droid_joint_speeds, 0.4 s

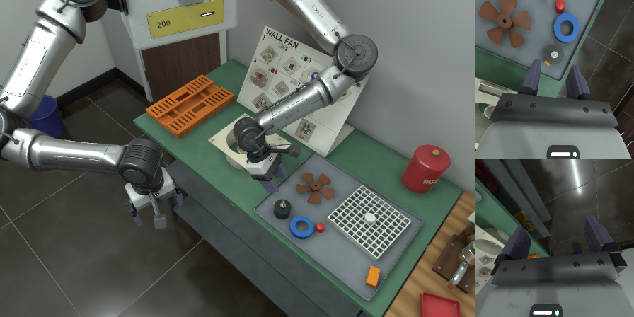R joints 51 48 -66 111 -116 91 49, 463 -231 229, 2 2 -100, 15 -99 -2, 94. L joints 70 21 -112 105 39 -90 -45, 460 101 146, 41 32 -85, 62 -79 0, 46. Torso joints 558. Base. Camera 945 -237 958, -58 26 -77, 41 91 0

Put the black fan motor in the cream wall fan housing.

[0.00, 0.00, 0.00, 0.00, 0.00, 0.00, 0.00, 0.00, -0.02, 0.02, -0.02, -0.11, -0.03, 0.10, -0.06, 0.66, 0.000, 0.000, 0.000, 0.000]
